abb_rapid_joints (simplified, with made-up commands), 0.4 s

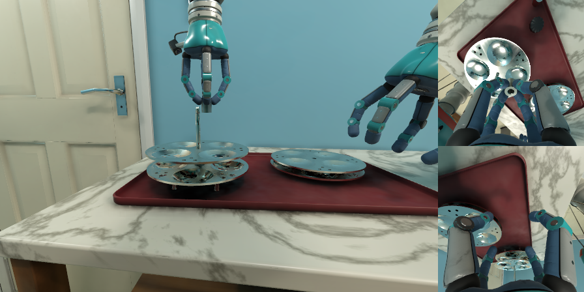R joints 110 50 -96 88 -54 63 91, 510 -92 94, -3 34 -94, -76 61 25, 79, tips 0 -46 123, 47 0 123, 0 47 123, -46 0 123. L joints 127 54 -112 87 -53 77 74, 510 198 160, 1 0 -100, 88 47 1, 14, tips 0 13 123, 13 0 124, 0 -14 123, -14 0 123. Torso joints 318. Base. Head 22 11. Camera 165 34 141, 91 36 -20, 37 -93 0
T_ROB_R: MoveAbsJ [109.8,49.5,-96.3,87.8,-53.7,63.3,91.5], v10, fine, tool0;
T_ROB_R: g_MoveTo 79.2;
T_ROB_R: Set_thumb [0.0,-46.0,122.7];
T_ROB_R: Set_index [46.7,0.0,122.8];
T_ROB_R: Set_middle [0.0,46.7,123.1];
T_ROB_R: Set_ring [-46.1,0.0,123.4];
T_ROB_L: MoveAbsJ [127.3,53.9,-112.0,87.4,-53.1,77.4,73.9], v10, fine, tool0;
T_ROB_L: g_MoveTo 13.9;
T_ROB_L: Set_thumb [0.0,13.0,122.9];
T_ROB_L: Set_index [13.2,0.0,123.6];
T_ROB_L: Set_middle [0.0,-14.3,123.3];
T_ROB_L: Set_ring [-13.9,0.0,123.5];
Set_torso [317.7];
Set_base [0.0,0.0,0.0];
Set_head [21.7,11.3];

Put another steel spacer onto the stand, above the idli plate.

T_ROB_R: MoveAbsJ [109.8,49.5,-96.3,87.7,-53.7,63.3,91.5], v10, fine, tool0;
T_ROB_R: Set_thumb [0.0,-46.2,122.7];
T_ROB_R: Set_index [47.1,0.0,122.8];
T_ROB_R: Set_middle [0.0,47.0,123.1];
T_ROB_R: Set_ring [-46.5,0.0,123.4];
T_ROB_L: MoveAbsJ [131.5,58.1,-111.2,95.4,-52.2,78.6,78.5], v150, fine, tool0;
T_ROB_L: g_MoveTo 0.0;
T_ROB_L: Set_thumb [0.0,2.0,117.3];
T_ROB_L: Set_index [-4.9,0.0,113.9];
T_ROB_L: Set_middle [0.0,3.0,113.9];
T_ROB_L: Set_ring [4.2,0.0,113.8];
Set_base [-0.1,0.0,0.0];
